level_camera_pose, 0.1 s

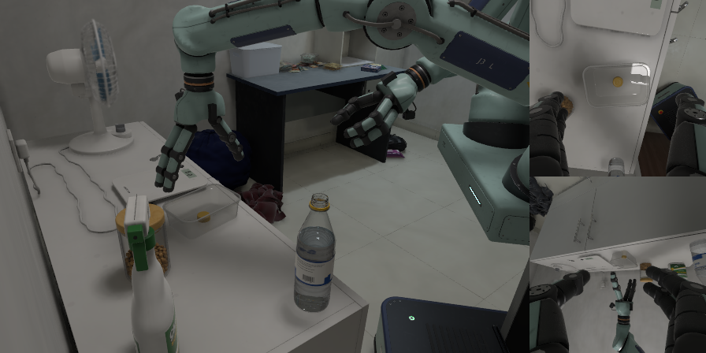R 198 309 880, -81 57 -14, 17 0 -99, 92, tips 0 -58 176, 15 56 178, -15 56 178. L -132 371 776, -2 100 -1, 70 2 72, 152, tips 0 106 169, 15 -99 175, -15 -99 175. Camera 510, 0 45 89, 100 -1 0
R549577470419557486517500401092t500500500i500500500m500500500 L467593444498600499570502572152t500500500i500500500m500500500

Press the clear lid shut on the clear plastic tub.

L471584443499600499570501572152m500500499
